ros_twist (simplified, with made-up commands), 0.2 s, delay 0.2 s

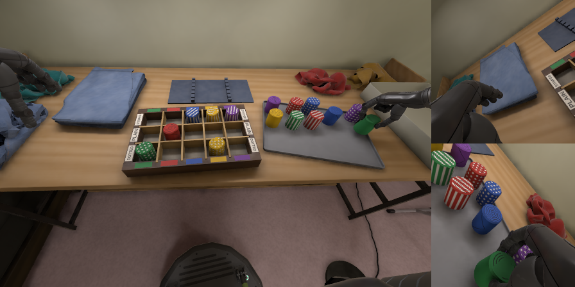R 453 -659 77, 0 0 -100, 97 26 0, 36, tips 15 21 124, 24 72 125, 7 73 125, -10 41 62, -21 40 56. L 497 283 237, 0 0 -100, -100 0 0, 96, tips 15 12 123, 21 -106 124, 4 -106 125, -13 -107 122, -28 -104 102. Base. Head -11 43. Camera 154 -18 466, 59 -14 -79, -19 -98 3

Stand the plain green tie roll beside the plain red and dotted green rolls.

right_twist: {linear: {x: 0.019, y: 0.173, z: 0.093}, angular: {x: 0.00, y: -0.01, z: 0.09}}
right_gripper: {position: 0.033}
right_thumb: {thumb_x: 0.000, thumb_y: 0.000, thumb_z: 0.000}
right_index: {index_x: 0.000, index_y: 0.000, index_z: 0.000}
right_middle: {middle_x: 0.000, middle_y: 0.000, middle_z: 0.000}
right_ring: {ring_x: 0.000, ring_y: 0.000, ring_z: 0.000}
right_little: {little_x: 0.000, little_y: 0.000, little_z: 0.000}
left_twist: {linear: {x: 0.000, y: 0.000, z: 0.000}, angular: {x: 0.00, y: 0.00, z: 0.00}}
left_gripper: {position: 0.096}
left_thumb: {thumb_x: 0.000, thumb_y: 0.000, thumb_z: 0.000}
left_index: {index_x: 0.000, index_y: 0.000, index_z: 0.000}
left_middle: {middle_x: 0.000, middle_y: 0.000, middle_z: 0.000}
left_ring: {ring_x: 0.000, ring_y: 0.000, ring_z: 0.000}
left_little: {little_x: 0.000, little_y: 0.000, little_z: 0.000}
cmd_vel: {linear: {x: 0.000, y: 0.000}, angular: {z: 0.00}}
head: {pan: 0.00, tilt: 0.00}
